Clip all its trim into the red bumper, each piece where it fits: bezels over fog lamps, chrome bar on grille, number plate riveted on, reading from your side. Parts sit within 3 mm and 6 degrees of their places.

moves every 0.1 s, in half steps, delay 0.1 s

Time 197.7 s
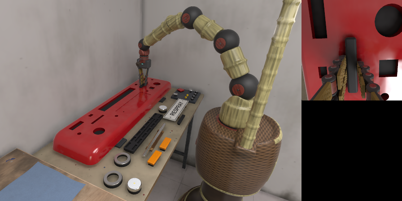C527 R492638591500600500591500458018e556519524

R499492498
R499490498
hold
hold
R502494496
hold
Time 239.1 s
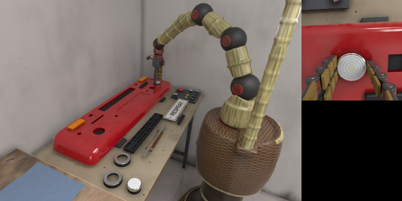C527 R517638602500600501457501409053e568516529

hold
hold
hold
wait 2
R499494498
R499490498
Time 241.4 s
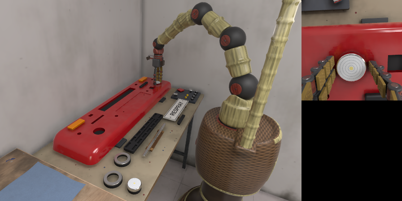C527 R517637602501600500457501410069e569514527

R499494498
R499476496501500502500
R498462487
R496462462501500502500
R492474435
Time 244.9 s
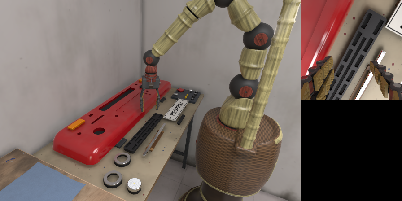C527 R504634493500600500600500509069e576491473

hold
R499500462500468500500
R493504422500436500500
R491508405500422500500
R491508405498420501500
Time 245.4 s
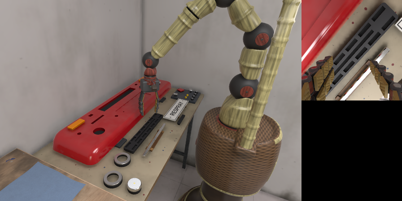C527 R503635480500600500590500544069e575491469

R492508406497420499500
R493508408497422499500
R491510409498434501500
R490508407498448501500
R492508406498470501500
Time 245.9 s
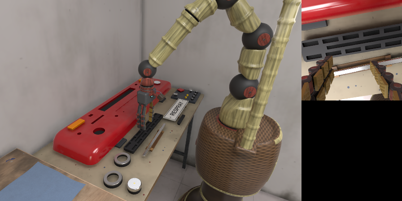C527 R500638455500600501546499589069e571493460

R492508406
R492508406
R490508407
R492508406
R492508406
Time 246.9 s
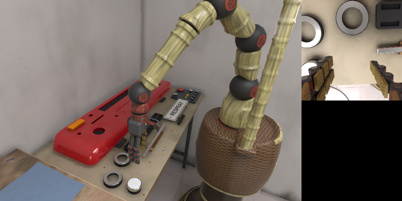C527 R494644408500600501542499591069e562500440

R491508409
R493510418
R494514431
R496520455
R499520477
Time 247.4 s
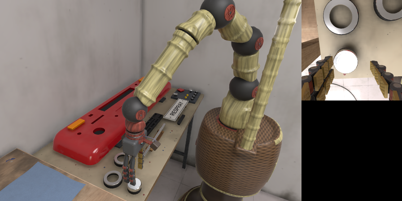C527 R492648386500600501542499591069e558506428

R502512492
hold
hold
hold
R501504502
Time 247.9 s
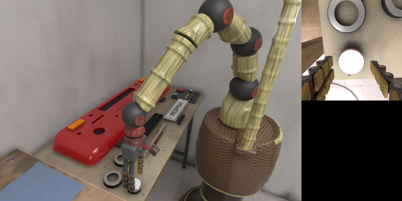C527 R492651384500600500542500591069e556509425

R501512502
R503520501
R503520501
R503516501
R503510501
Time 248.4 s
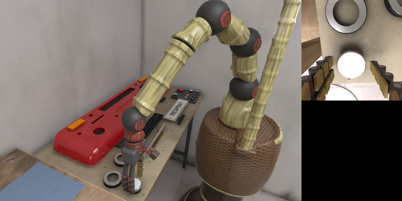C527 R491656384500600500542500591069e554512424

R503504501
hold
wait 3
R501498502500500500460
R501498502500500500460
R503496501498500501460
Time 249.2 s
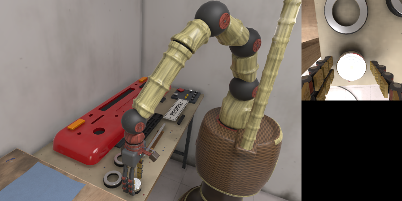C527 R491657384500600500542500591069e553512424

hold
R504496502500500500500
hold
R501496502500500500460
R503496501500500500460
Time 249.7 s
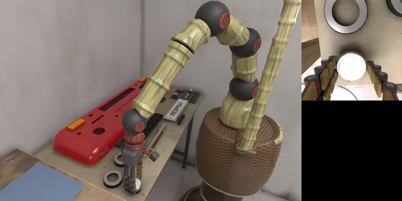C527 R491657384500600499542501591054e553512424

R503496501500500500490
R503496501500500500490
R503496501500500500490
hold
R501484502
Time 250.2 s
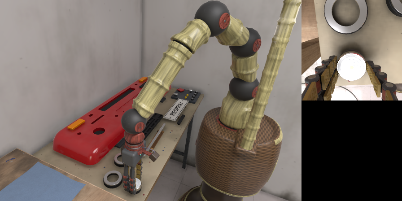C527 R491657384500600499542500591053e553512424

R501466502
R490446517
R474436540
R457436561
R444446574
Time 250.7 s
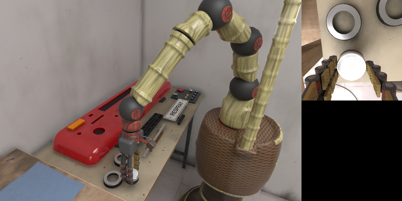C527 R487646390500600499542501591053e556508428

R439452580
R439452580
R441452581
R441454581
R438458583
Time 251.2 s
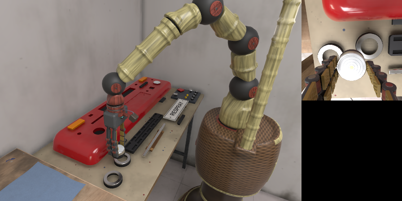C527 R471634411501600499542501591053e552504440

R438468586
R436476587
R434484588
R436490584
R442494578
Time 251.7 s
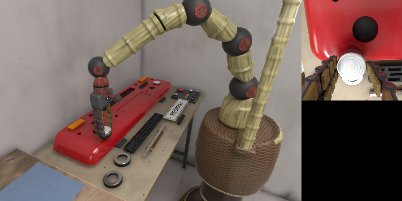C527 R451628436501600499542501591053e542508451

R455504562
R472514541
R489516520
R498506508
hold
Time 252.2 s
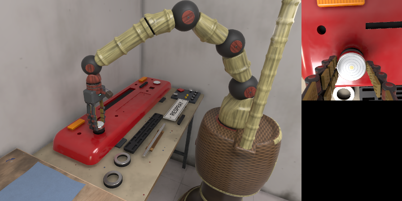C527 R444631446500600500542500591053e537513455

hold
hold
hold
R503498501
R503500501
R503502501
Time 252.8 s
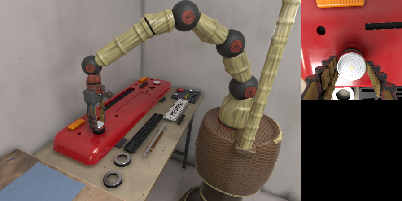C527 R444631446500600500542500591053e537513455

R503504501
R503506501
R503508501
R504508502
R504506502
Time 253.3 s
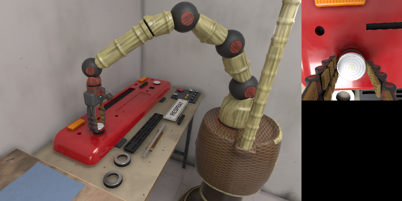C527 R444634446500600500542500591053e536514455

R503508501
R503508501
R503508501
R503506501
R503506501
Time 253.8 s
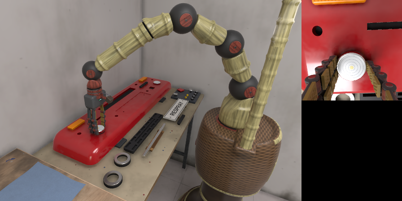C527 R444637446500600500542500591053e535515455

R503508501
R504512502
R504518502
R504522502
R504526502
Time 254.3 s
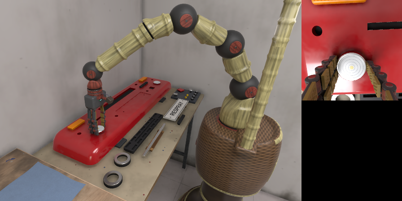C527 R444637446500600499542501591053e534516455

R504532502
R504536502
R503540501
R503544501
R501498502
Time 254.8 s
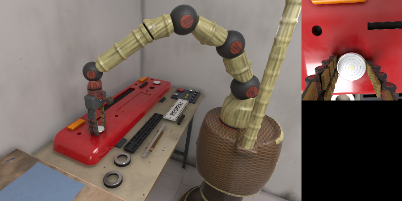C527 R444638446500600500542500591053e533517455

hold
hold
hold
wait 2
R502494503
R502490503
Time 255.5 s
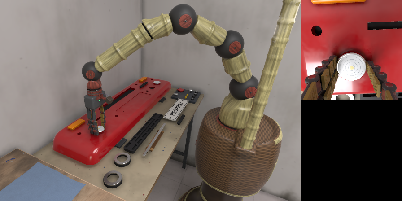C527 R444638446501600499542500591053e534516455

hold
hold
R504494502500500500500
hold
hold
hold
R504494502500500500538
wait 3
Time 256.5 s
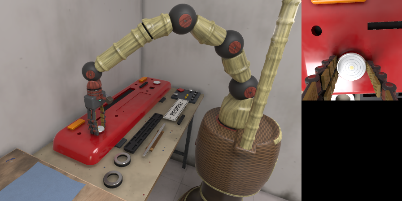C527 R444638446501600499542500591053e534515455

hold
hold
hold
hold
hold
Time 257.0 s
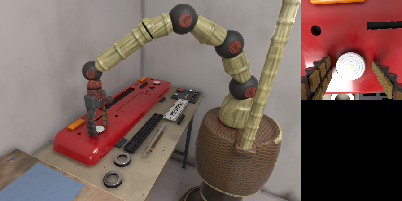C527 R444638446501600499543500591087e534515455

hold
R503490501
R503476501501498502500
R508464494501490502500
R526462482499476503500
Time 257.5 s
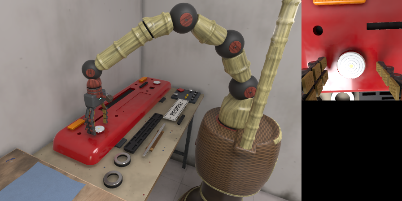C527 R444634445500600500540500592091e536513455

R546472468498466501500
R557484459500462500500
R561494454500462500500
R562500453500462500500
R562500453499462498500
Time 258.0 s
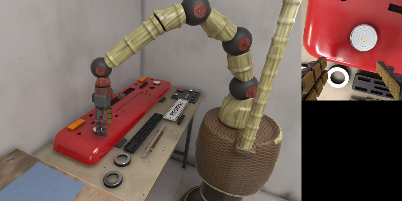C527 R456631436499600500511500599091e544507452

R563504454499462498500
R560512457500462500500
R555524460500462500500
R545540467499462498500
R530558480499464498500
